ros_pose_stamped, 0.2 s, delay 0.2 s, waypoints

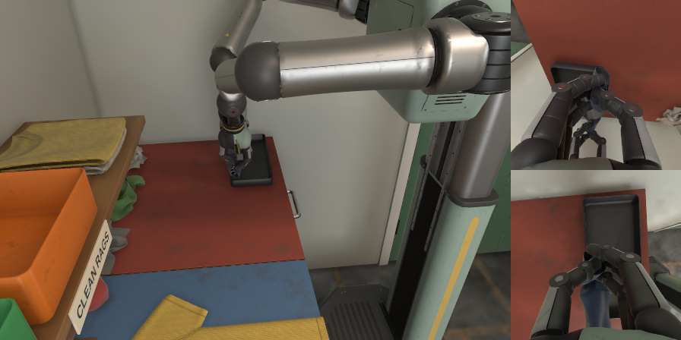R 473 -366 920, -4 -43 -90, -100 1 3, 0, tips 0 -1 141, 23 -4 142, 0 15 148, -23 -3 142. L 474 -170 919, -2 -32 -95, 100 3 -3, 0, tips 0 2 142, 23 4 142, 0 -13 148, -23 -2 144. Base. Camera 477 799 1511, -5 -84 -54, -100 8 -3
right_pose: {position: {x: 0.4731, y: -0.3657, z: 0.9200}, orientation: {x: 0.689, y: -0.691, z: 0.142, w: 0.167}}
right_gripper: {position: 0.0000}
right_thumb: {thumb_x: 0.0000, thumb_y: -0.0007, thumb_z: 0.1410}
right_index: {index_x: 0.0230, index_y: -0.0035, index_z: 0.1422}
right_middle: {middle_x: 0.0000, middle_y: 0.0147, middle_z: 0.1484}
right_ring: {ring_x: -0.0230, ring_y: -0.0030, ring_z: 0.1424}
left_pose: {position: {x: 0.4739, y: -0.1704, z: 0.9190}, orientation: {x: 0.685, y: 0.710, z: -0.121, w: 0.106}}
left_gripper: {position: 0.0000}
left_thumb: {thumb_x: 0.0000, thumb_y: 0.0022, thumb_z: 0.1419}
left_index: {index_x: 0.0230, index_y: 0.0040, index_z: 0.1416}
left_middle: {middle_x: 0.0000, middle_y: -0.0131, middle_z: 0.1481}
left_ring: {ring_x: -0.0230, ring_y: -0.0017, ring_z: 0.1444}
base: {forward: 0.0000, left: 0.0000, turn_left: 0.000}

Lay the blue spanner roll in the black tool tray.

right_pose: {position: {x: 0.4662, y: -0.3903, z: 0.9200}, orientation: {x: 0.688, y: -0.691, z: 0.144, w: 0.168}}
right_thumb: {thumb_x: 0.0000, thumb_y: 0.0090, thumb_z: 0.1349}
right_index: {index_x: 0.0230, index_y: -0.0037, index_z: 0.1422}
right_middle: {middle_x: 0.0000, middle_y: -0.0037, middle_z: 0.1412}
right_ring: {ring_x: -0.0230, ring_y: -0.0021, ring_z: 0.1421}
left_pose: {position: {x: 0.4670, y: -0.1950, z: 0.9190}, orientation: {x: 0.686, y: 0.711, z: -0.113, w: 0.103}}
left_thumb: {thumb_x: 0.0000, thumb_y: -0.0105, thumb_z: 0.1345}
left_index: {index_x: 0.0230, index_y: 0.0042, index_z: 0.1415}
left_middle: {middle_x: 0.0000, middle_y: 0.0038, middle_z: 0.1417}
left_ring: {ring_x: -0.0230, ring_y: 0.0032, ring_z: 0.1420}
base: {forward: -0.0004, left: 0.0000, turn_left: 0.000}
